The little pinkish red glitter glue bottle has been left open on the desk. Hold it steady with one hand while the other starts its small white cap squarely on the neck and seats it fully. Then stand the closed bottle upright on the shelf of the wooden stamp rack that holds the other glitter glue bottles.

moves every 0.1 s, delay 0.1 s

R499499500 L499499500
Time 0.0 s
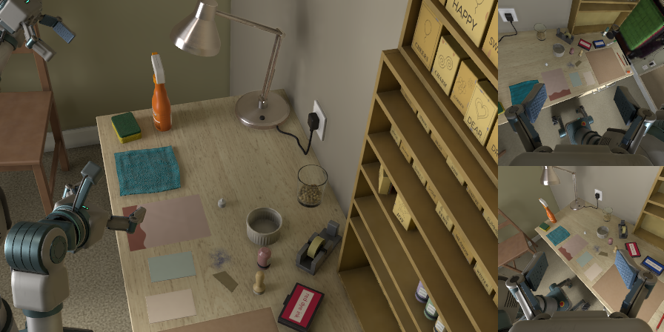C545 R449715440532546583590514458096e429760359 L410708536573561471484474405096e364730608

B505500500
B517500500
R501499501 B529500500
B533500501
B524500501
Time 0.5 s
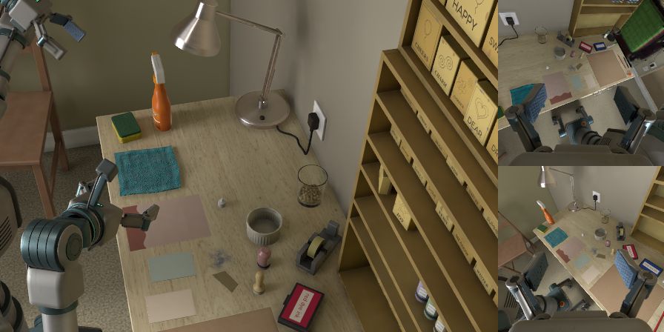C545 R457715442532546583590514458096e436760361 L418708537573561471485474405096e371730610

hold
hold
hold
hold
R504501502
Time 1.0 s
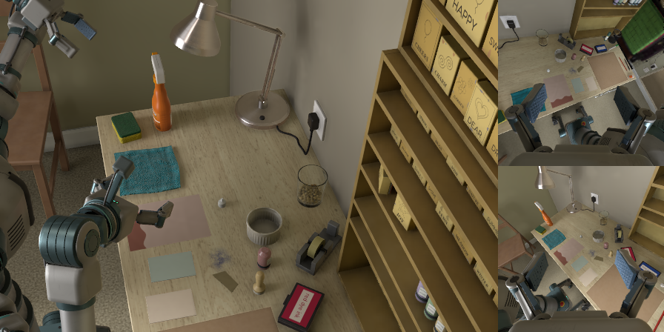C545 R461714443532546583590514458096e442760363 L421707538574561471484474405096e376729611

hold
L497498500
hold
hold
hold
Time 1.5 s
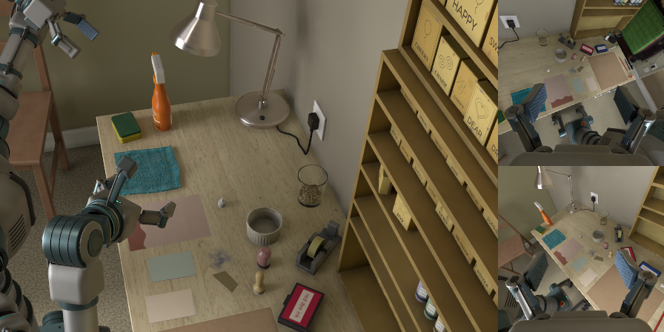C545 R461715444532546583590514458096e442760363 L422708539573561471485474405096e376729611

Re497499497
Re487494488
Re479488482
Re477486481
Re479488485 Le500502501
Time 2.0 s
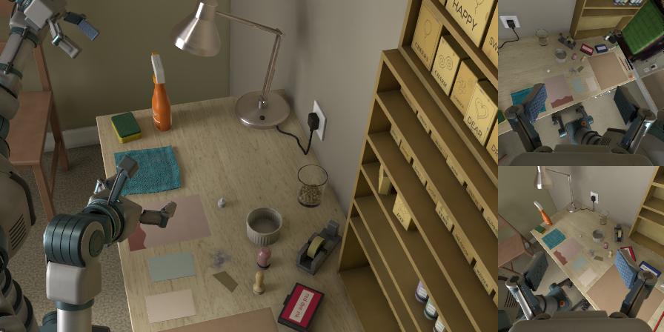C545 R462715444532547583590514458096e436757358 L422708539573562471485474405096e376729611

Re480488488
Re483490490
Re485490492
Re486491493
Re486492493
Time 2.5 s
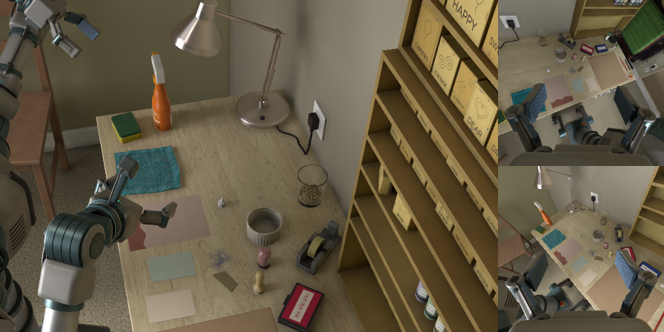C545 R462715444532547583590514458096e424750351 L422708539573562471485474405096e376729611

Re489493495
Re489491496
Re491493497
Re490494496
Re491493497
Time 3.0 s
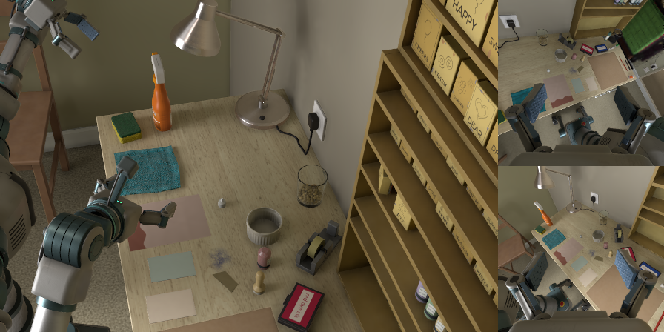C545 R462715444532547583590514458096e418746348 L422708539573562471485474405096e376730611

Re492493498
R498499501500500500460e494494499 L498499500500500500460
R501505503500499500460e497499499 L501503501500500500460
R504513508500498499460e499502499 L504508502501500500460
R508526514500496498470 L509515503501500500468
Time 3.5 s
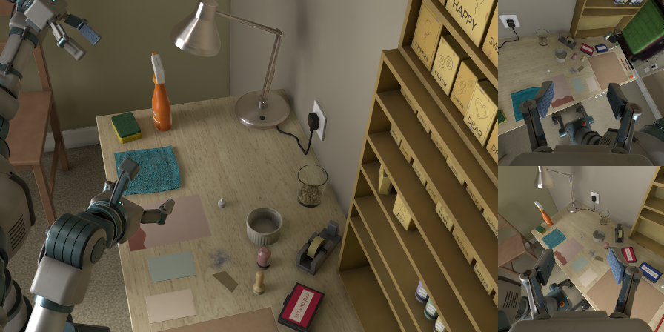C545 R462717445531546583590514459069e415744347 L423709539573562471485474405069e376730611

R512536519501495498500 L512522503501500499500
R514543522501494498500 L515529504502500499500
R515544524501494498500 L518532505502500500500
R515545524500494498500 L519534505502500500500
R514546524500494497500 L518535505502500499500
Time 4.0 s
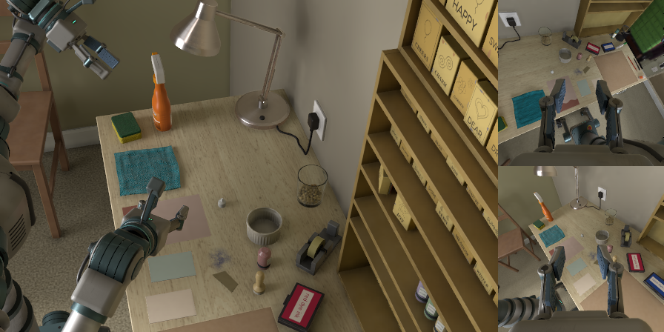C545 R470739456524544586594512468048e418749347 L432724541574562473485477404047e375738615

R515547524501494497500 L518535505502500499500
R515546524501494498500e519502511 L518534505502500500500
R515546524500493498500e522501513 L518535505503499500500
R515546523500494497500e524504515 L518535505
R516547523500494497500 L518535504502500499500
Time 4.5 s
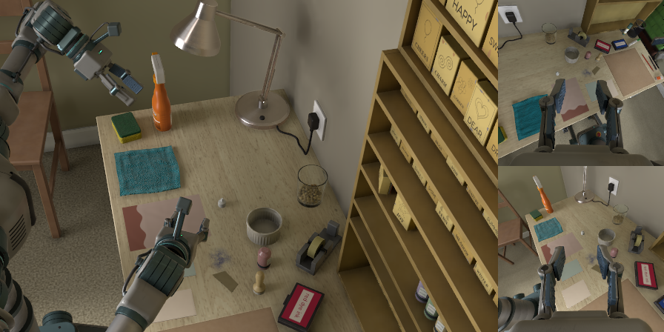C545 R479767470514543589598507481048e429752353 L444746544574563477485482403047e373751619

R515546524501494498500 L518535504503500499500
R516546524501496498500 L517534505
R517546524501500497500 L517535505502500499500
R517545523501506497500 L517535504503500499500e500513501
R517543523501512497500e523495525 L517535504
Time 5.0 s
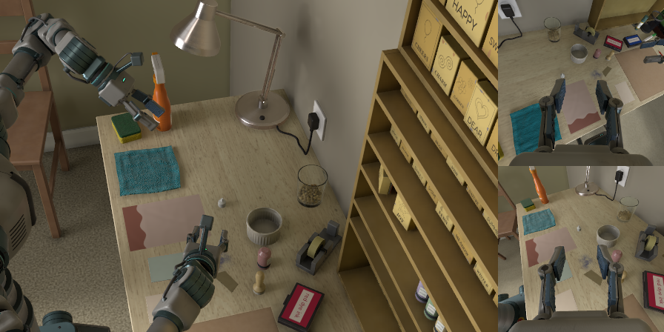C545 R487791482511540591599504486048e441758362 L453764546575563479485486402047e372759620

R515536520501515497500e524469531 L516533504502500500500
R512528517501517497500e523452541 L516533505502499500500
R512523512501518497500e522454546 L516533504502499499500
R513522509501519498500e521472547 L516535504502500499500
R513519509501520498500e519492539 L517535504502500499500
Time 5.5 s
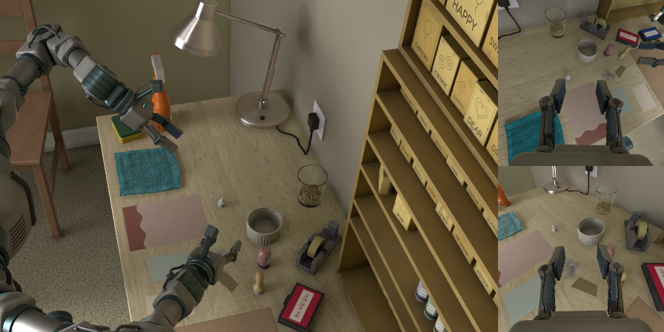C545 R496810492541537583590500456048e454742384 L464786548575563482485490402047e374767619

R511520508501520498500e518508533 L517536504503500499500
R509517508501520498500e516518528 L517535503e505510499
R508516507501520498500e515526524 L517535503502499500500e510518495
R507514506501520498500e513532521 L516535503503499500500e511522494
R508514506501519499500e511537520 L517537503503499499500e510521494
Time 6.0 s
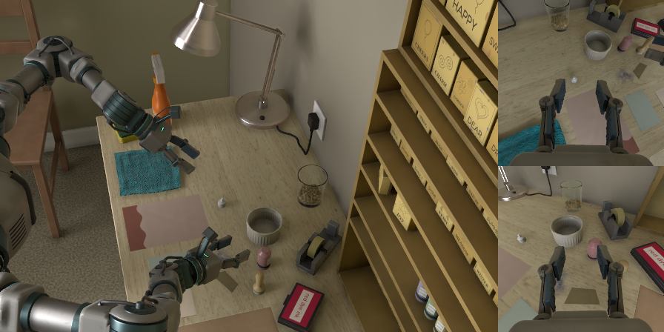C545 R501820496567534566570499429048e461749396 L472805550576564485485494401047e377774618

R508513506502519499500e509539521 L517536503
R506513505502519498500e507539523 L516535503502500499500
R506512504501519498500e506532528 L514531503502500499500
R506511504501519498500 L512527503502500500500
R505509504502517498500 L509520501502500500500
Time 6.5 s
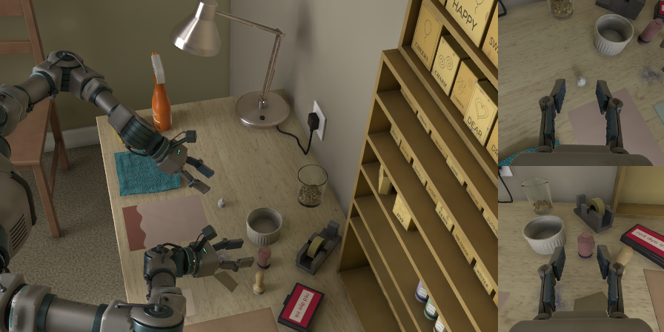C545 R505828499587531539541499409048e465768407 L481824553576563488485498401047e381784615

R504506503502513499500 L506511501
R502503500501508500500 L502505500
R500500499
R499499499
hold
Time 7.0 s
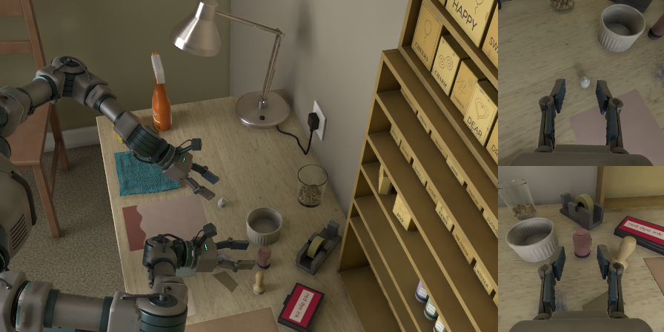C545 R506831500592530524525500403048e466775417 L483829553576563488485500401047e383787613

hold
hold
L499498498
R499497498 L499497498
L499497498
L499497499
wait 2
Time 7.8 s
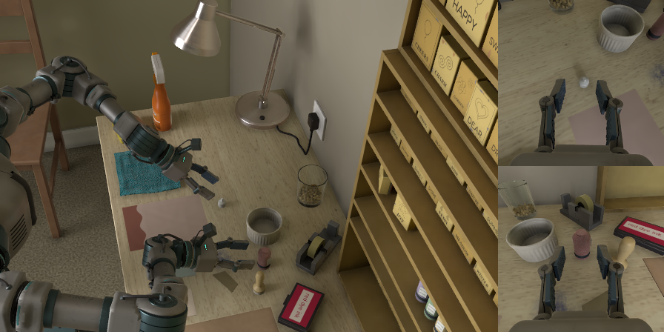C545 R506830500592530524525500403048e466774417 L483829553576563488485500401047e383787613

R507502501 L504504497
R515507502 L508511495
R520509503 L510515494
R519508504 L510514495
R517506504 L509512495
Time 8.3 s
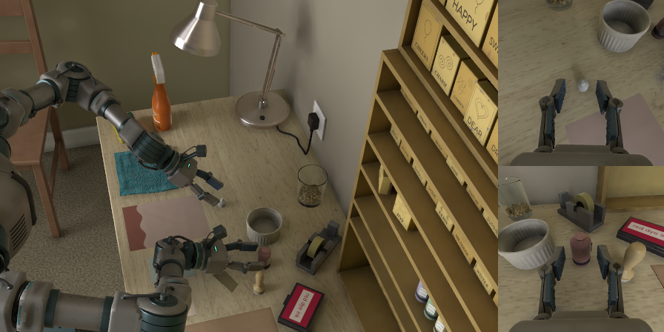C545 R514834502592530524525500403048e466777419 L488835551576563488485500401047e386791611

R514505502 L507510496
R509503501 L505506497
R505501501 L503503497e505500497
hold
hold
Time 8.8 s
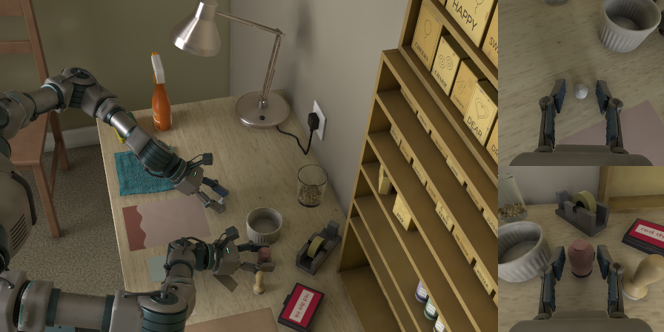C545 R519836503592529524525500403048e465778421 L490839550577563488485500401047e389792609

hold
R499498499500500500478 L499498499500499500460
L499498499500499500460
L499498499500500500460
L499498499500500500466
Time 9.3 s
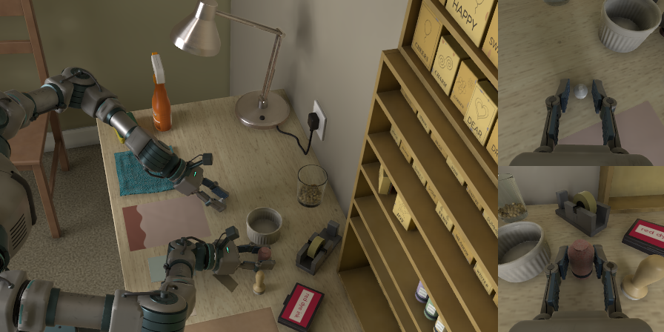C545 R519836503592530524525500403031e465778421 L490839550576563489486500401025e389793608

hold
hold
R500498499500500499493
R500498499500500499504
R499499499500500500500
hold
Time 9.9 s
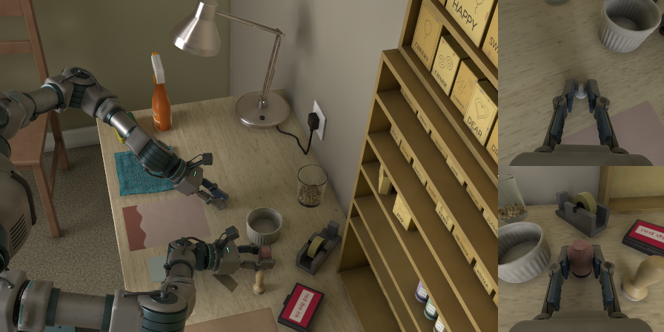C545 R519836503593529524525500403030e465778421 L490839550576564489486500401020e389793609

hold
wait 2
L501490497500505500500
L503481494500509500500
L504474491500513500500
L506470487501517500500
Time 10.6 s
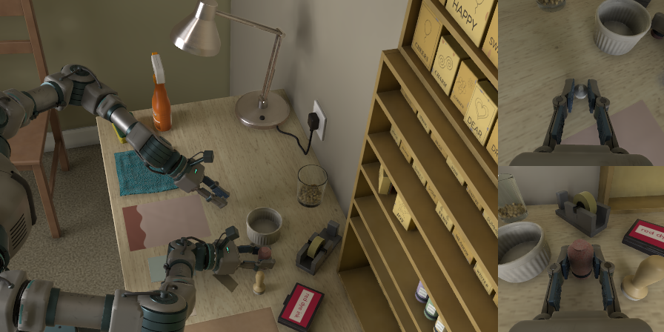C545 R519836503593529524525500403030e465778421 L491834549575563482477500403020e390788610

L508470485500519500500
L509473482500519500500e515474498
L510478479500519500500
L512482477500519500500
L514487475500519500500
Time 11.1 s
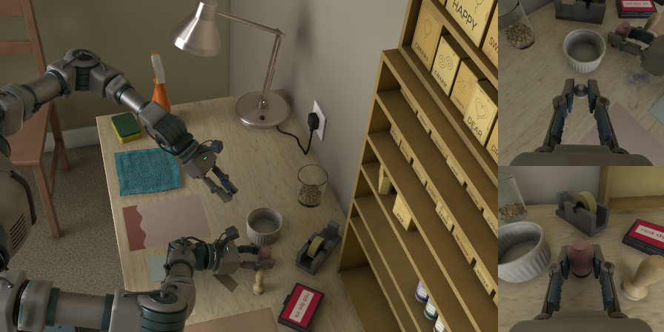C545 R519836503593529524525500403030e465778421 L497821540565563458446500416020e397776608

L516491473500519500500
L517495470500519500500
L518497468500519500500
L518498468500518500500
L518499468500518500500
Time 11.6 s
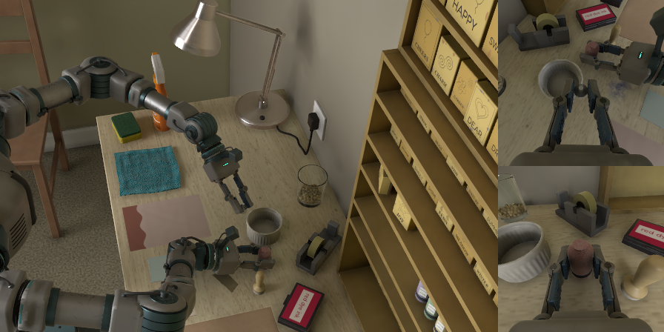C545 R519836503592529524525500403030e465778421 L506818527548563440422500437020e410777599

L518501468500518499500
L517503470500517499500
L514502476500514499500
L509501483500510500500
L504500492500505500500
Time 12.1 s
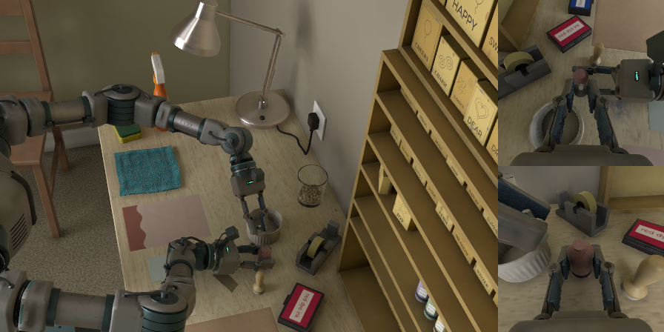C545 R519836503592529524525500403030e465778421 L516820510525563427406500467020e427782575

hold
L498498500
hold
hold
hold
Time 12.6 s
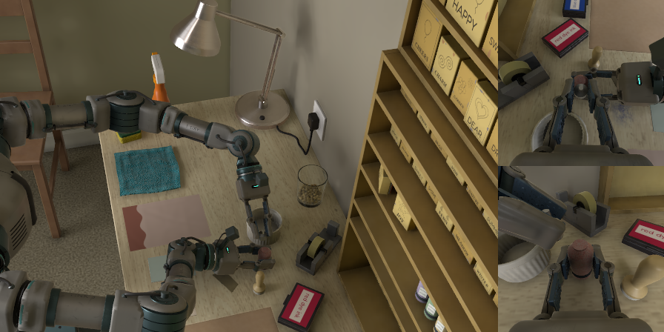C545 R519836503592529524525500403030e465778421 L517820509523563426405500470020e427782574

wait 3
L498499500
hold
hold
L499498500
L500498498
L500498494
L501500490
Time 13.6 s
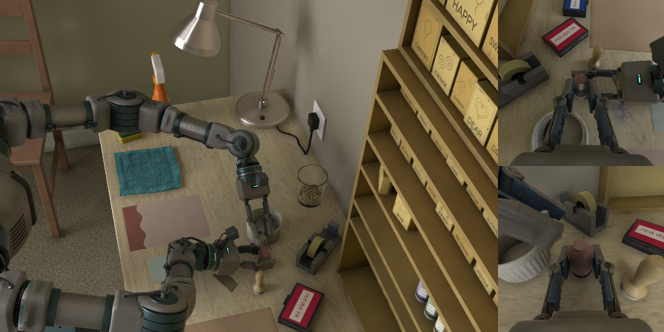C545 R519836503592529524525500403030e465778421 L517820509523563426405499470020e428782573

L502501488
L502502488
L502502490
L501503493
L499503496
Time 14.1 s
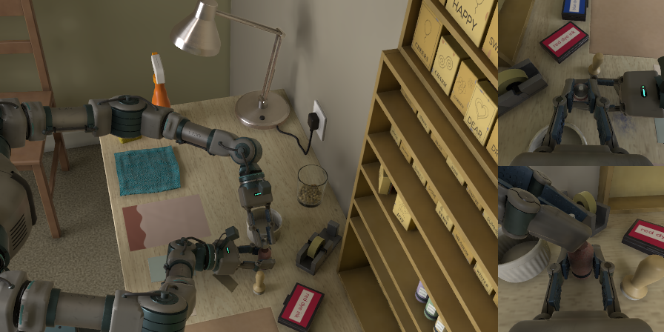C545 R519836503592529524525500403030e465778421 L519822503523563426405500470020e430783569

L499503499
L499504500
L498505500
L498507500
L498511500501500500500
